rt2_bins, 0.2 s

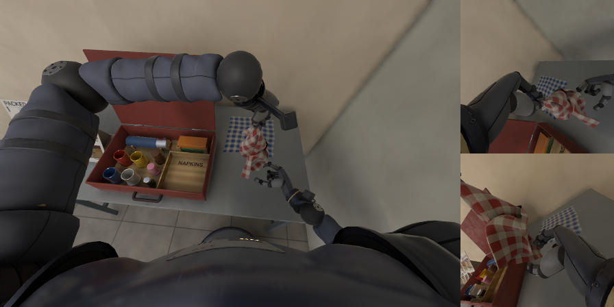R 371 -134 165, 35 91 -24, 93 -36 0, 43, tips 15 17 124, 23 76 125, 7 76 125, -10 40 66, -21 39 60. L 429 -102 387, 11 9 -99, -65 76 0, 0, tips 14 -40 124, 25 -48 125, 6 -43 123, -10 -43 56, -22 -42 51. Base. Head -3 58. Camera 119 -4 727, 53 -3 -85, -5 -100 0

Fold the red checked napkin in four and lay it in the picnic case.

0 132 137 131 128 128 128 139 128 128 128 128 128 128 128 128 128 128 128 128 128 128 128 128 128 128 128 128 128 254 128 128 128 128 128 128 128 128 128 128 128 128 128 128 128 128 128 128 128 128
